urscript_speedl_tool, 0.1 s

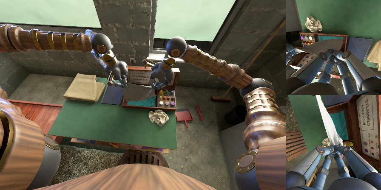R 76 561 422, -22 97 2, 88 19 44, 0, tips 0 -8 180, 10 1 181, 0 11 184, -10 2 183. L -118 560 434, 22 98 -2, -74 15 -66, 0, tips 0 11 181, 12 4 184, -1 -7 182, -11 1 182. Camera 1709, 0 85 53, 100 0 0

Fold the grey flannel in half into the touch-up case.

speedl(in_tool([0.000, 0.000, 0.000, 0.00, 0.00, 0.00]), a=5) # right
rq_move(255) # right
set_thumb([0.000, 0.000, 0.000]) # right
set_index([0.000, 0.000, 0.000]) # right
set_middle([0.000, 0.000, 0.000]) # right
set_ring([0.000, 0.000, 0.000]) # right
speedl(in_tool([0.000, 0.000, 0.000, 0.00, 0.00, 0.00]), a=5) # left
rq_move(255) # left
set_thumb([0.000, 0.000, 0.000]) # left
set_index([0.000, 0.000, 0.000]) # left
set_middle([0.000, 0.000, 0.000]) # left
set_ring([0.000, 0.000, 0.000]) # left
